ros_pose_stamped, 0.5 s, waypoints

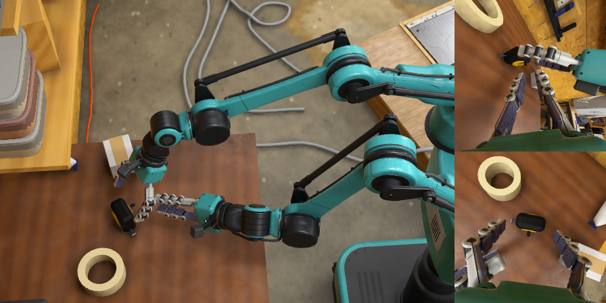R 878 -25 89, 45 23 -87, 45 -89 0, 100. L 793 -5 98, 86 -39 -32, 19 -35 92, 21. Camera 632 862 1728, 0 -53 -85, -100 5 -3
right_pose: {position: {x: 0.8777, y: -0.0254, z: 0.0885}, orientation: {x: -0.939, y: -0.226, z: -0.252, w: 0.061}}
right_gripper: {position: 0.1000}
left_pose: {position: {x: 0.7926, y: -0.0046, z: 0.0976}, orientation: {x: 0.732, y: 0.355, z: 0.370, w: 0.448}}
left_gripper: {position: 0.0210}

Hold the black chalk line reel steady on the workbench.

right_pose: {position: {x: 0.8855, y: -0.0220, z: 0.0700}, orientation: {x: -0.940, y: -0.222, z: -0.252, w: 0.060}}
left_pose: {position: {x: 0.8145, y: -0.0107, z: 0.0791}, orientation: {x: 0.732, y: 0.350, z: 0.371, w: 0.452}}
